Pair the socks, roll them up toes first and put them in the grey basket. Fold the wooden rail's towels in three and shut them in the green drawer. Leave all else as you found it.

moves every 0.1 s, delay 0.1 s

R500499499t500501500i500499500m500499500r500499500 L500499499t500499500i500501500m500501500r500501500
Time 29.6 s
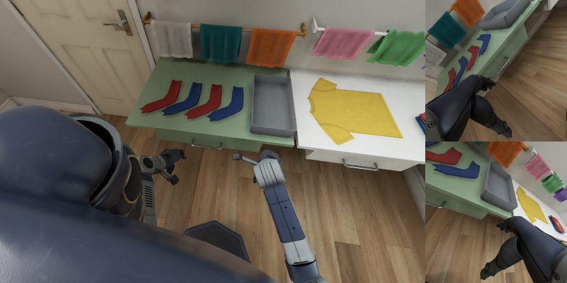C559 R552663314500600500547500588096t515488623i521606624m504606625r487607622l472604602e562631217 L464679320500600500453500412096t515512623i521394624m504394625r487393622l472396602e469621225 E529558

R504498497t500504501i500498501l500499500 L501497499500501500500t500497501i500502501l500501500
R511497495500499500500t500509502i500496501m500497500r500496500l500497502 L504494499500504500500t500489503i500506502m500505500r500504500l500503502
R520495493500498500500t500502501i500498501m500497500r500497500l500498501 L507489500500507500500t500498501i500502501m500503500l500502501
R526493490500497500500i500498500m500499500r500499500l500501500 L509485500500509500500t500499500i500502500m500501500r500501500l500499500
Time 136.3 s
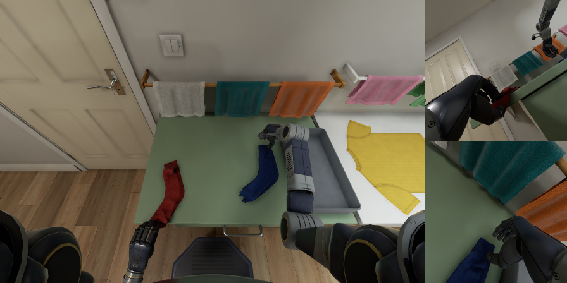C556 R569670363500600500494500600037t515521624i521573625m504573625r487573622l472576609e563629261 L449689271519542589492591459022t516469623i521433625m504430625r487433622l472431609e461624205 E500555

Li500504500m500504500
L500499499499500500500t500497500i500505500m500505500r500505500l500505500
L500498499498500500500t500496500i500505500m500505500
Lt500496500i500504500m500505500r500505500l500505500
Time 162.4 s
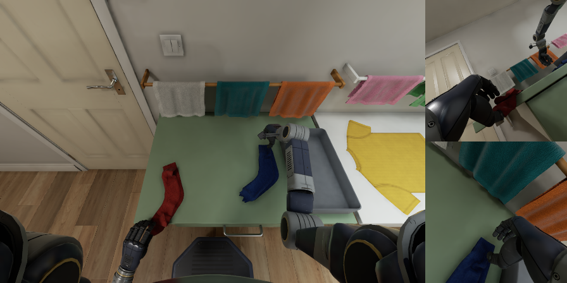C556 R569670363500600500494500600037t515521624i521573625m504573625r487573622l472576609e563629261 L445687271530538587487592464032t515476624i521430626m504428626r487429622l472428609e453626206 E500555

L500499497t501494499i500504499m500502499r500505500l500505500
Lt500498500i500502500m500503500r500503500l500503500
L500499498t500498500i500501500m500501500r500504500l500504500
L499499498499500501500t501488497i500506499m500504499r500503500l500503500
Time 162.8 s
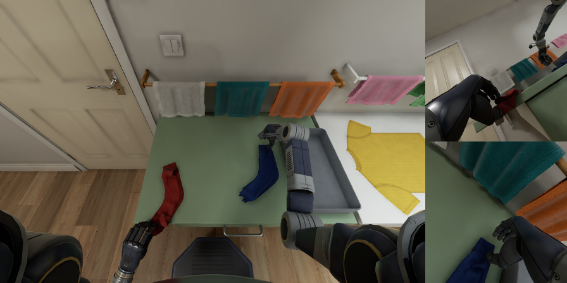C556 R569670363500600500494500600037t515521624i521573625m504573625r487573622l472576609e563629261 L445687270530539587487592463024t516472624i521434625m504432625r487434622l472432609e453625205 E500555

Lt500497500i500504500m500505500r500505500l500505500
L500499498498500501500t499499501
L500499498496500501500t499502502i500502501m500503501r500505500l501505500
L501499498496500501500t499499501i500503500m500504500r500503500
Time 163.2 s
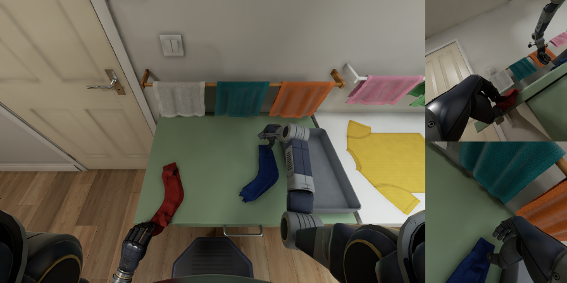C556 R569670363500600500494500600037t515521624i521573625m504573625r487573622l472576609e563629261 L445687270530542586486591460016t515468624i521437625m504437625r487439622l472437609e454624204 E500555

L501499498496500502500t500496500i500504500m500505500r500504500l500504500
L500499498496500502500t500495500i500505500m500505500
L500498499496500501500t500495500m500505500r500505500l500505500
Lt500496500i500505500m500505500r500505500l500505500
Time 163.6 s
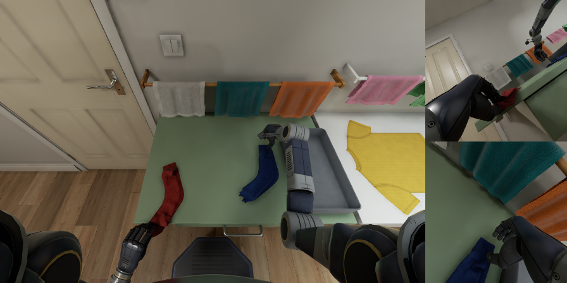C556 R569670364500600500494500600037t515521624i521573625m504573625r487573622l472576609e563629261 L445687269529549582484587454005t515463624i521443625m504443625r487444622l472443609e457621199 E500555

L500499499498500501500t500495500i500505500m500505500r500505500l500505500
Lt500495500i500505500m500505500r500506500l500505500
Lt500495500i500506500m500505500r500505500l500505500
Lt500493500i500507499m500506500
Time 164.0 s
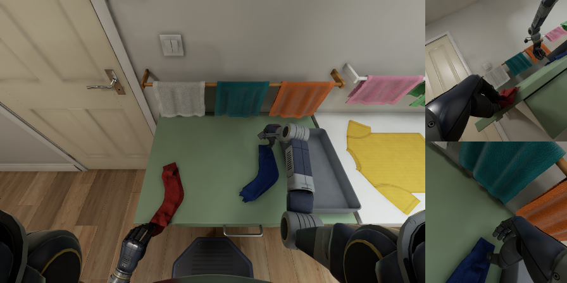C556 R569670364500600500494500600037t515521624i521573625m504573625r487573622l472576609e563629262 L445686269529551581483586452000t515461625i521446626m504448626r487451622l472448609e458621198 E500555

Lt500492499i500507498
Lt501486495i499510497m501504498
Lt503469488i498518493m501509495
Lt505457479i497524488m501513493
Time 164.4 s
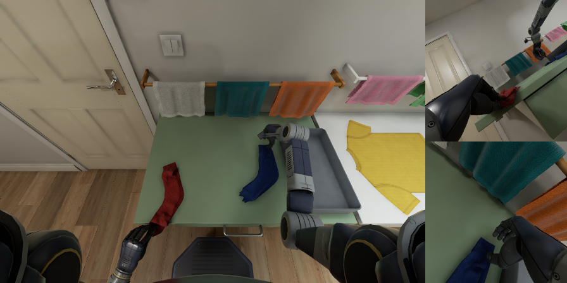C556 R569670364500600500494500600037t515521624i521573625m504573625r487573622l472576609e563629262 L445686269529551581483586452000t515461626i521448626m504450627r487453622l472451609e458621198 E500555

Lt506456478i497525488m501513493
hold
hold
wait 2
L501498499497500501500
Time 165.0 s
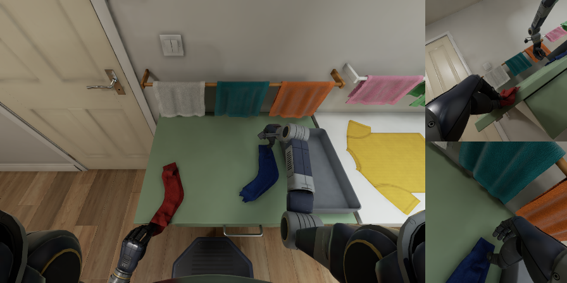C556 R569670364500600500494500600037t515521624i521573625m504573625r487573622l472576609e563629262 L445686269529551581483586452000t515459626i523448626m506450627r487453622l472451609e458621198 E500555

L502496500494501502500
L502494501491502504500
L503492502488502505500
L503491502486502505500e506480477
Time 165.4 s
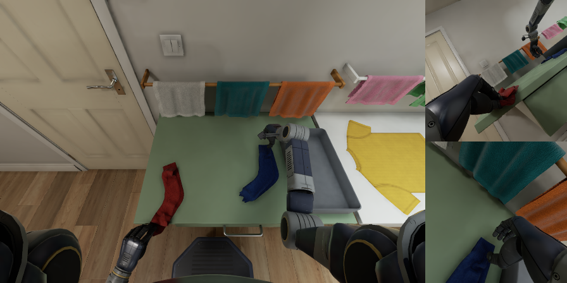C556 R569670364500600500494500600037t515521624i521573625m504573625r487573622l472576609e563629261 L446685270528561574478579443000t515459626i523448626m506450627r487453622l472451609e462615191 E500555

L503490503485502506500
L503490503485502506500
L503491504485502506500
L503492504485502507500
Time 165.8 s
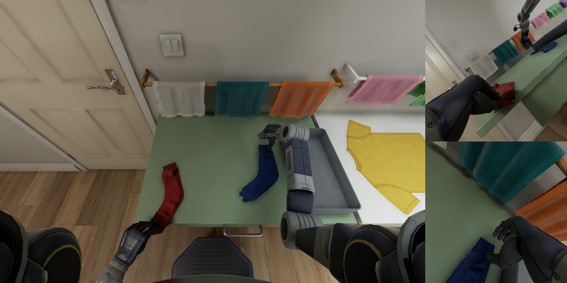C556 R569670364500600500494500600037t515521624i521573625m504573625r487573622l472576609e563629262 L447682271524579557470562427000t515459626i523448626m506450627r487453622l472451609e462607182 E500555

L503492504485502507500
L503492505485502507500e480485486
L503493505485502507500
L503493505485502507500
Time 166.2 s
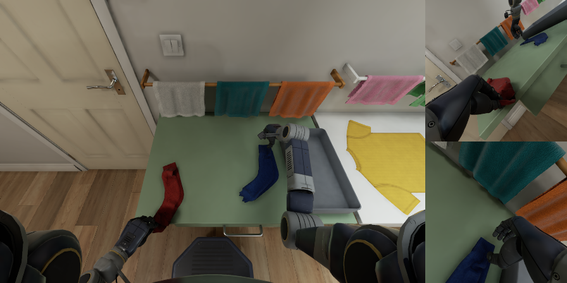C556 R569670364500600500494500600037t515521624i521573625m504573625r487573622l472576609e563629262 L448679272517591539463542417000t515458626i523448626m506450627r487453622l472451609e457602177 E500555

L503493506485502507500
L505494507486502507500
L506494509487502507500
L505494509486502507500
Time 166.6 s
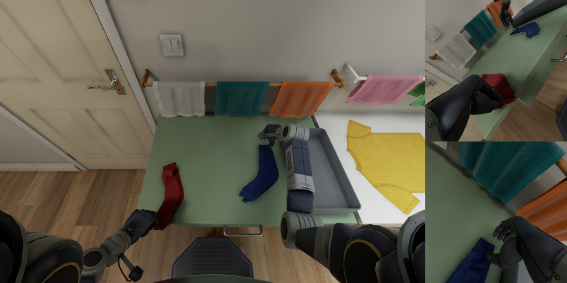C556 R569670364500600500494500600037t515521624i521573625m504573625r487573622l472576609e563629262 L450677274508598516456518412000t515458626i523448626m506450627r487453622l472451609e443599176 E500555

L505496508485502508500
L505497508485502509500
L504498509485502509500
L504499509485502508500
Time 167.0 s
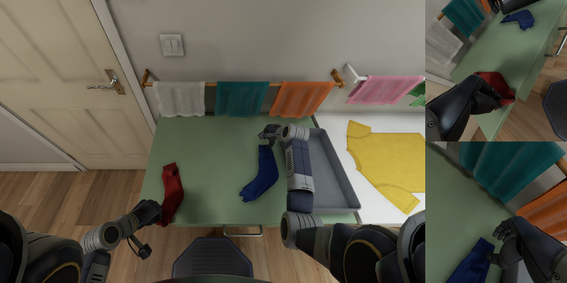C556 R569670364500600500494500600037t515521624i521573625m504573625r487573622l472576609e563629262 L452675278495600492452491413000t515458626i523448626m506450627r487453622l472451609e446612187 E500555

L505500509485501508500
L506501510485500508500
L507501511485500509500
L507501512485500509500
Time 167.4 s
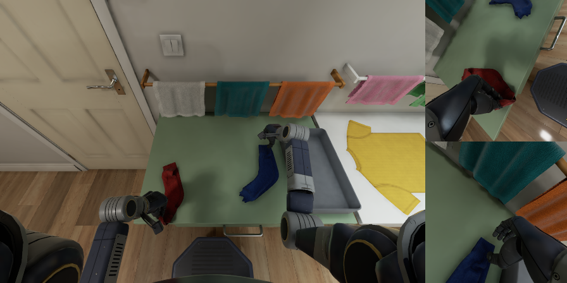C556 R569670363500600500494500600037t515521624i521573625m504573625r487573622l472576609e563629261 L454675282483594470454465418000t515458626i523448626m506449627r487453622l472451609e446624204 E500555

L508501512485500508500
L508502512485501508500
L508503512485501508500
L508505512486500508500
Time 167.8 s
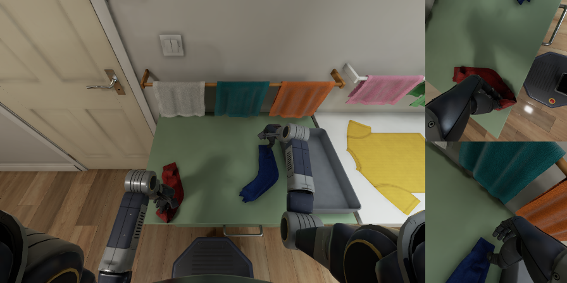C556 R569670363500600500494500600037t515521624i521573625m504573625r487573622l472576609e563629261 L456675286473583452459445428000t515458626i523448626m506449627r487453622l472451609e448630219 E500555

L508508512486500508500
L506509511488500507500
L505509509491500506500i495525488
L504508505494500504500
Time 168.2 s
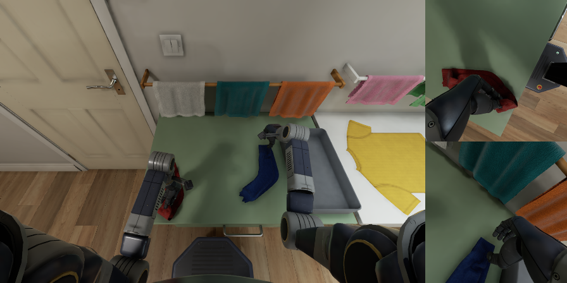C556 R569670363500600500494500600037t515521624i521573625m504573625r487573622l472576609e563629261 L459678291464567435467426441000t515458626i523448626m506449627r487453622l472451609e452632236 E500555

L502507503497500502500
L501504500
L500501499
hold
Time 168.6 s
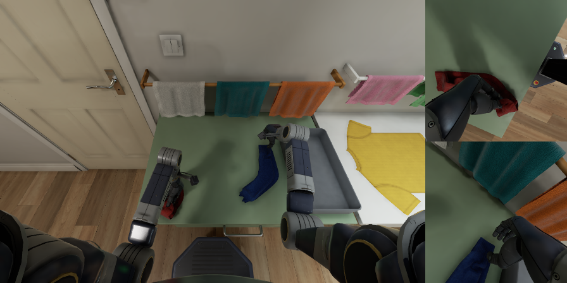C556 R569670363500600500494500600037t515521624i521573625m504573625r487573622l472576609e563629261 L460680293461562431470421446000t515458626i523447626m505450627r487453622l472451609e454632241 E500555

hold
hold
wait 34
L500500500502500499500
L500499500505500497500t505460479
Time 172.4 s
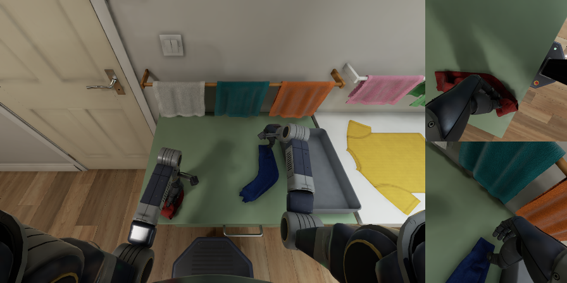C556 R569670363500600500494500600037t515521624i521573625m504573625r487573622l472576609e563629261 L460681293462562432470422446000t515458626i523448626m505449627r487453622l472451609e454632241 E500555

L499499499508500495500t503470486i496518492m499509494r500498500l500498500
L499499498510501494500t501485494i498509496m499504496r500497500l500497500
L499499499511501493500t500505498i498495499m499493498r500492500l500487501
L500499499512500493500t499500499i496501499m500499499r500497500l500497500
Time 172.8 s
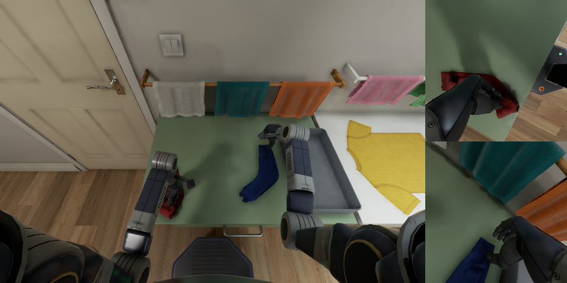C556 R569670363500600500494500600037t515521624i521573625m504573625r487573622l472576609e563629261 L460681294466573441464432437000t516458625i524447626m504449626r487451622l472449609e451632233 E500555

L500499499513500493500t500509499i498494499m500492499r500491500l500494500
L499499499513500493500t500506499i498496499m500496500r500495500l501497499
L499499499512500493500t500511499i498490499m500492500r500492500l500494499
L499499499512500493500t500504500i499496500m500496500l501495500
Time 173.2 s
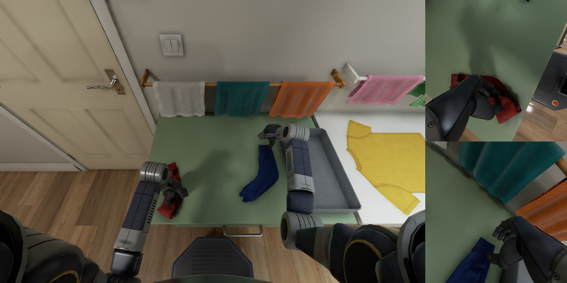C556 R569670363500600500494500600037t515521624i521573625m504573625r487573622l472576609e563629261 L461681294475586456457450425008t515465624i521442625m504442625r487442622l472441609e448631222 E500555

L500499499512500492500t500505501i501495501m500495500r500494500l500493500
L500499499513500492500t500504501i501496501m500494501r500494500l500493500
L500499500513499493500m500495500
L500499500512499493500t500503500i500497500r500496500l500497500
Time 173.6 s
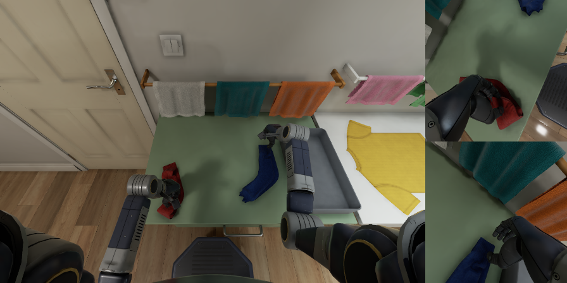C556 R569670363500600500494500600037t515521624i521573625m504573625r487573622l472576609e563629261 L461681295484595471453467418019t515471624i521436625m504436625r487436622l472434609e447628213 E500555

L500500499512500493500t500503500i500497500m500497500r500497500l500497500
L500500498513500493500t500503500i500497500r500497500l500497500
L499500498513500493500t500503500i500497500m500497500r500497500l500497500
L499500498513500492500t500503500i500497500m500497500r500497500l500497500
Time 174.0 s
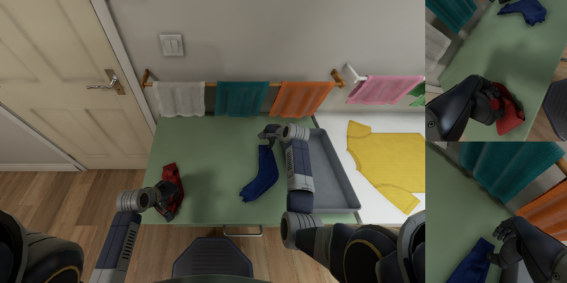C556 R569670363500600500494500600037t515521624i521573625m504573625r487573622l472576609e563629261 L462681296494599490451489414027t515474624i521432626m504432625r487431622l472430609e446624203 E500555

L499501497512500492500t500503500l500497500
L499503497512500493500t501503500i500497500m500497500r500497500l500497500e487488485
L499503498512500494500r500498500
L499503498511500494500t500502500l500498500
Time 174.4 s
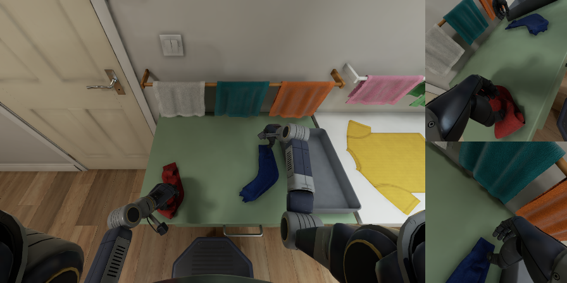C556 R569670363500600500494500600037t515521624i521573625m504573625r487573622l472576609e563629261 L462682296507599511451513414035t515478624i521428626m504428625r487427622l472426609e440617193 E500555

L499502498509500495500t500502500
L499502498506500496500
L499502499503500498500t500502500
hold
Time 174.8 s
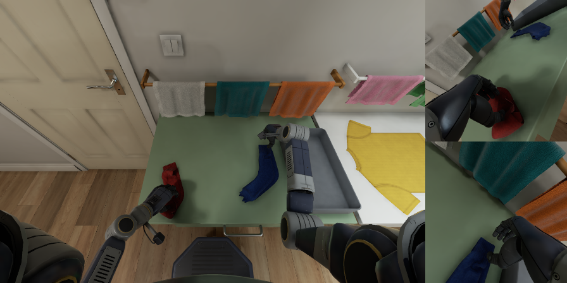C556 R569670363500600500494500600037t515521624i521573625m504573625r487573622l472576609e563629261 L461682296513596523452526416036t516478624i521427626m504427625r487427622l472424609e435614192 E500555

Lt499503500
L501501499t499504501
Lt498504501
hold
hold
Lt498504500
hold
Lt499505500
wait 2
L501500499498500501500t499504501
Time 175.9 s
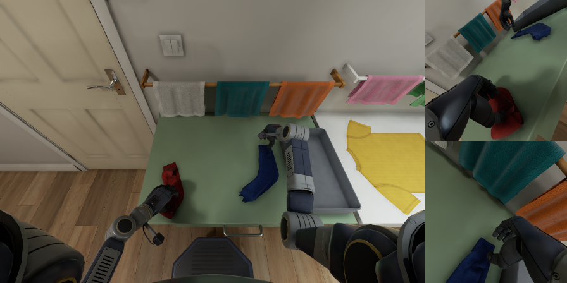C556 R569670363500600500494500600037t515521624i521573625m504573625r487573622l472576609e563629261 L461682296513596523452527416037t515479624i521427626m504427625r487427622l472424609e435614192 E500555

L501498498495500502500t500503501i500501500r500502500l500502500
L501496498493500503500t500497500i500504500m500501500r500506500l500507500
L501494498491500505500t501497500i500501500m500502500r500501500l501502500
L501493498490500506500t501495499i500503499r500505500l501505500
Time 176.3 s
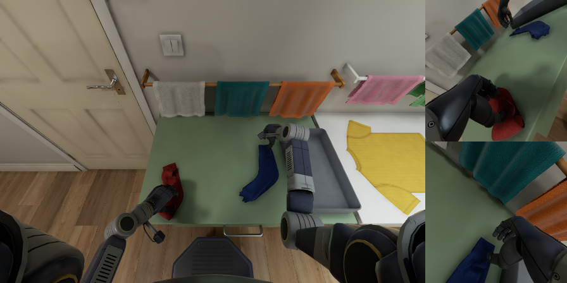C556 R569670363500600500494500600037t515521624i521573625m504573625r487573622l472576609e563629261 L461682296510598517452520415037t514480625i521429626m504427625r487429622l472427609e438615192 E500555

L500493498490500505500t500499500i500502500m501500500r501500500l501500500
L499495498492500504500i500499500m500501500r500498500l500498500
L500496499494500503500i500498500r500497500
L500497499497500502500
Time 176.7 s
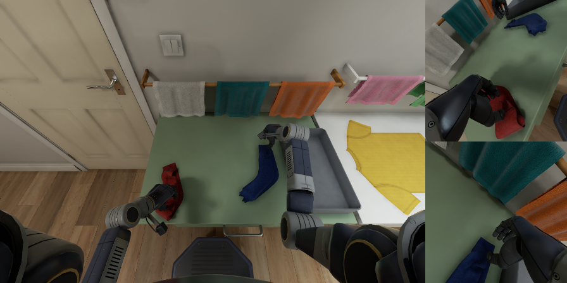C556 R569670363500600500494500600037t515521624i521573625m504573625r487573622l472576609e563629261 L461679294502600502451502413033t515477624i521430625m504429625r488430622l473428609e443619196 E500555

hold
hold
L500500499
Lt500501500i500499500m500499500r500499500l500499500
L499497497501501500500
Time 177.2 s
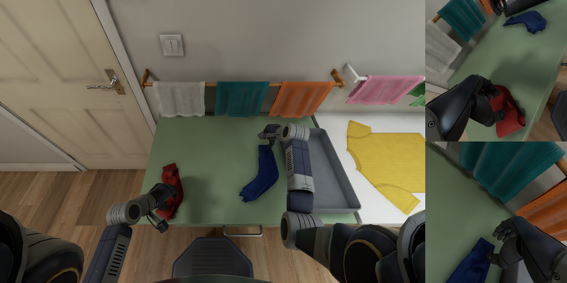C556 R569670363500600500494500600037t515521624i521573625m504573625r487573622l472576609e563629261 L461679294501600500451500413033t515477624i521429625m504429625r487429622l473426609e443619196 E500555

L497494494502501499500t500502500i500498500m500497500r500497500l500498500
L496492491502502499500r500498500
L495491489503503498500t500503500i500497500m500496500r500497500l500497500
L494493488504503498500
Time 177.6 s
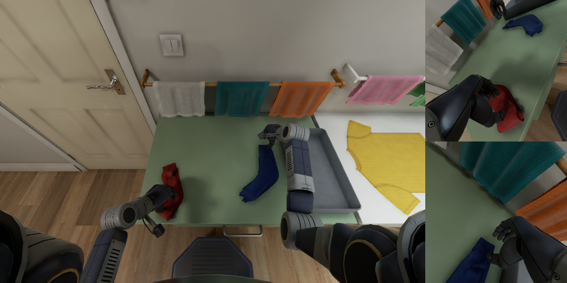C556 R569670363500600500494500600037t515521624i521573625m504573625r487573622l472576609e563629261 L459675291502600503448504415038t515479624i521427625m504426625r487426622l472424609e441616192 E500555

L493496486505502497500t500504500i500496500m500497500r500496500l500496500
L492500484508502494500t500504500m500497500
L490502483511501492500t500504500i500497500m500497500r500497500l500496500
L489504484513500492500t500504500i500497500m500497500r500497500l500497500
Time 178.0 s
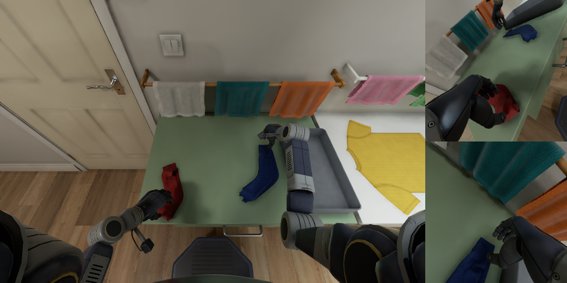C556 R569670363500600500494500600037t515521624i521573625m504573625r487573622l472576609e563629261 L456675285511598515447518417046t514484624i521423625m504422625r487422622l472420609e435607184 E500555

L491506488513499492500i500497500m500497500r500497500l500497500
L494509492512499492500
L498510496513500492500t501502500i500498500m500498500r500498500l500498500
L500510498514500492500
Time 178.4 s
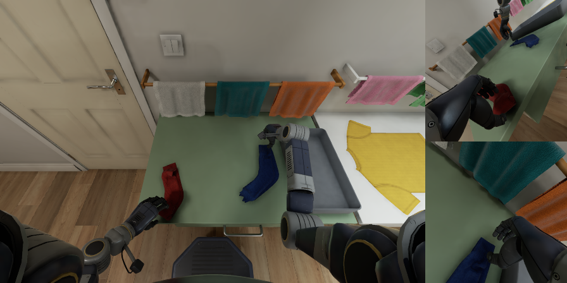C556 R569670364500600500494500600037t515521624i521573625m504573625r487573622l472576609e563629262 L454679282522592534451540423052t515487624i521420625m504419625r487419622l472417609e440605181 E500555

L499509498513500492500t500499500i500501500m500501500r500501500l500501500e520513508
L499506499509500494500
L499504499505500497500t500496500i500504500m500504500r500504500l500504500
L500503500503500499500t500493500m500502500
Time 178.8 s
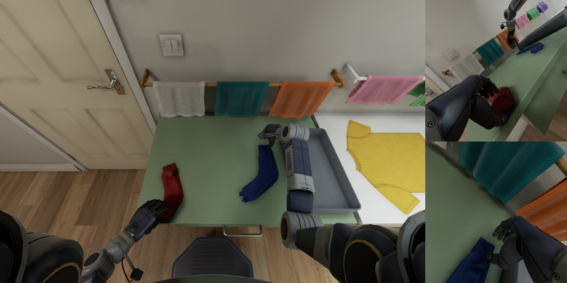C556 R569670364500600500494500600037t515521624i521573625m504573625r487573622l472576609e563629262 L454681282529584546455554429051t515486624i521420625m504420625r487420622l472418609e445609183 E500555

L501502500502500499500t500497500i500503500m500503500r500503500l500503500
L501502500t500495500i500503500r500503500l500503500
L501501500501501499500t501487498i500508499m500505499r500505500l500505500
L501501501t502476494i499513498m500508498
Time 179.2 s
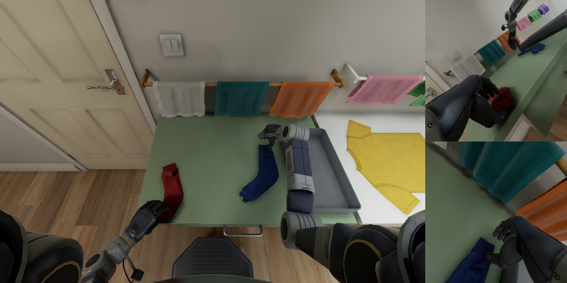C556 R569670364500600500494500600037t515521624i521573625m504573625r487573622l472576609e563629262 L454682283531582548456557431037t515477624i521426625m504424625r487425622l472423609e446611185 E500555

L501501501502500499500t502474492i499515497m500509498r500506500l500506500
L501501500t501484495m500508499r500507500l500507500
L502500501501500499500t500495499i500506499m500506500r500508500l500508500
Lt500501501i500504500r500506500
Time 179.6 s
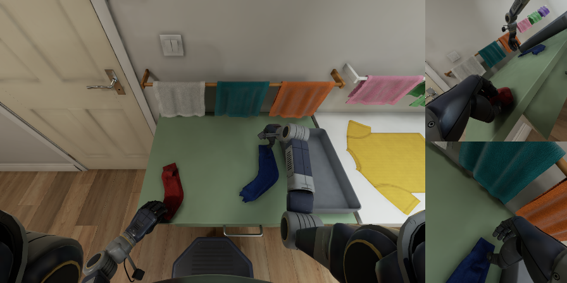C556 R569670363500600500494500600037t515521624i521573625m504573625r487573622l472576609e563629261 L455683283532581550457559432007t517457619i520437623m504433623r487432622l472430609e447611186 E500555

L501500501501500500500t499504502i500502500r500505500l501505500
Lt499505503i500501501m500501501r500504500
Lt499506503i501500501l500503500
Lr500502500l500502500
